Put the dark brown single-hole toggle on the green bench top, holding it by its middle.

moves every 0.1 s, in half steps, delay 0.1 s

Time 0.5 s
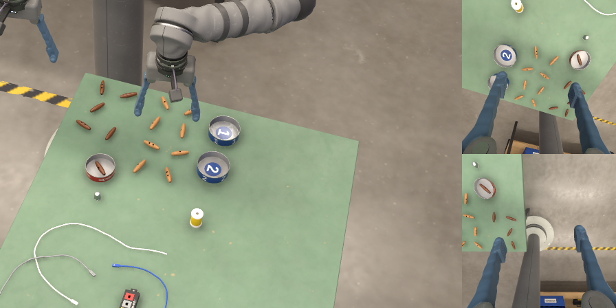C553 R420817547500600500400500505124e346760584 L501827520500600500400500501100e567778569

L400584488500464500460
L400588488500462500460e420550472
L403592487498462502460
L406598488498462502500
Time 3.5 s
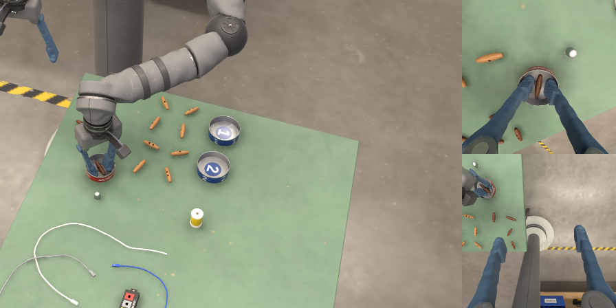C553 R420817547500600500400500505124e346760584 L465877514500600500416500446020e533803562

L502504500500500500492
hold
hold
hold
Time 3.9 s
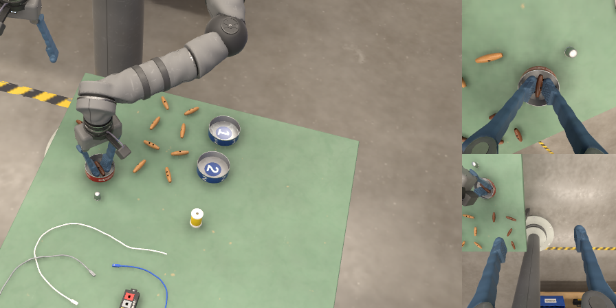C553 R420817547500600500400500505124e346760584 L465877514500600500416500446011e533803562

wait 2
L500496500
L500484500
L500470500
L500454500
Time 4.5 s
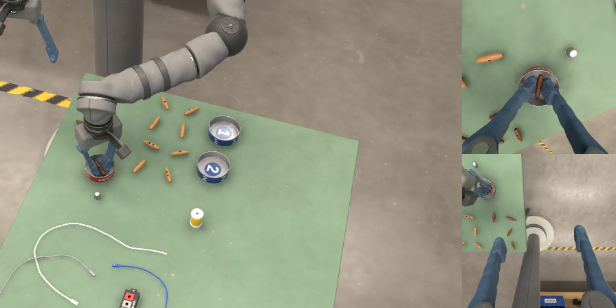C553 R420817547500600500400500505124e346760584 L465877515500600500416500446010e533803562

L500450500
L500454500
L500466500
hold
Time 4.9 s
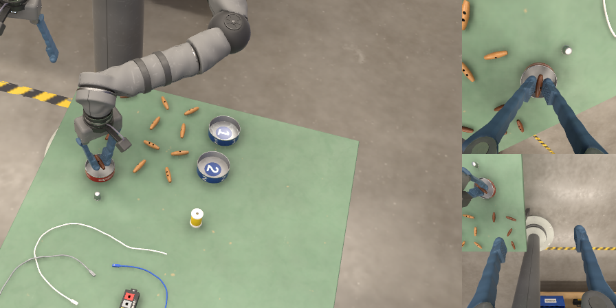C553 R420817547500600500400500505124e346760584 L465871514500600499416500446011e534799561

L500490500
hold
hold
hold
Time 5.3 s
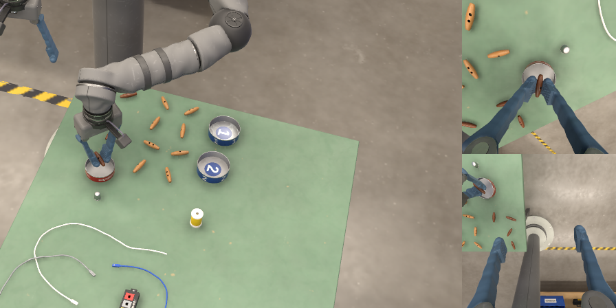C553 R420817547500600500400500505124e346760584 L465867514500600500416500446010e534798561

L490498518
L480498536
L465498564
L456504578e498510502
L453524584
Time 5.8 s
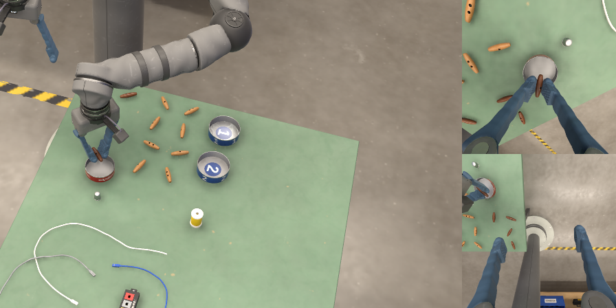C553 R420817547500600500400500505124e346760584 L463867519500600499416500446010e535798561

L456544578
L467558558
L478556536
L490546518502500502500
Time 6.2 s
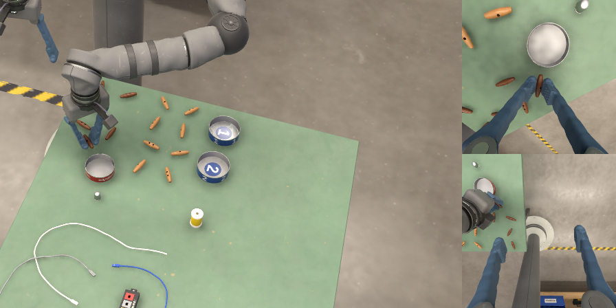C553 R420817547500600500400500505124e346760584 L456872530501600499416500446010e533801562

L496532507
L500518502
hold
hold
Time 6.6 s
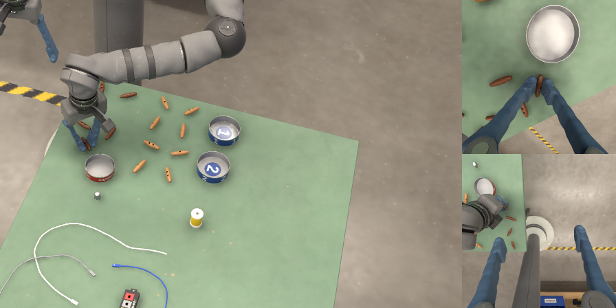C553 R420817547500600500400500505124e346760584 L455878533500600500416500446010e532805563

hold
L500502500500500500524
hold
hold
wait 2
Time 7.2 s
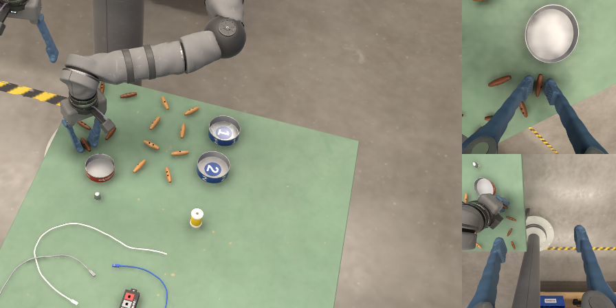C553 R420817547500600500400500505124e346760584 L454878532500600500416500446031e532805563

hold
L504496501
L504478501
L505448503
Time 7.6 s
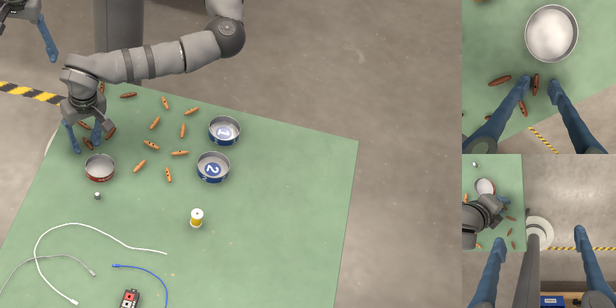C553 R420817547500600500400500505124e346760584 L455878533500600500416500446034e532805563

L503412507
L507388514
L513374523e524420483
L518382531e527422488
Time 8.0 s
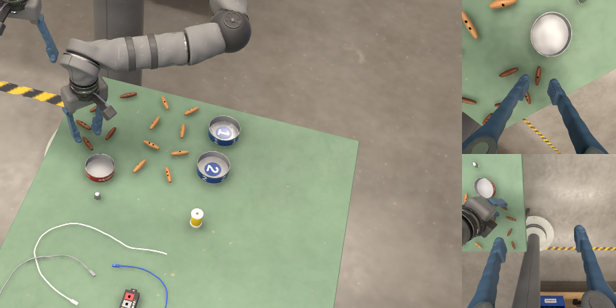C553 R420817547500600500400500505124e346760584 L455865534499600500416499446034e534798561

L521398533e528432492
L516428530
L512456519
hold
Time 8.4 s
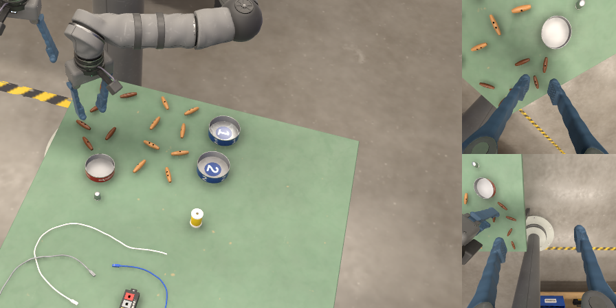C553 R420817547500600500400500505124e346760584 L458850538499600499416499446034e539788559

hold
hold
hold
hold
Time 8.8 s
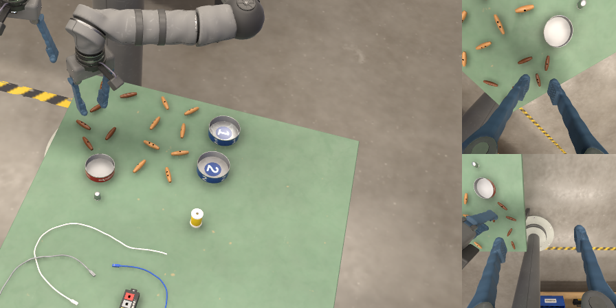C553 R420817547500600500400500505124e346760584 L459848539500600500416500446034e540786559

hold
hold
hold
hold
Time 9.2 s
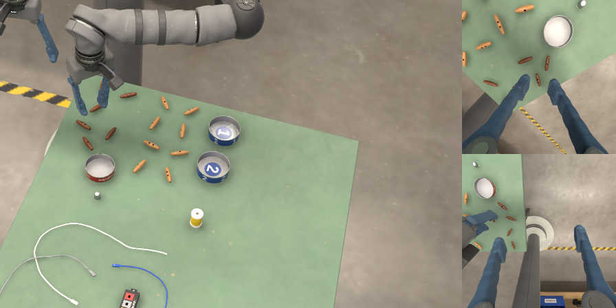C553 R420817547500600500400500505124e346760584 L459848539500600500416500446034e540786559

hold
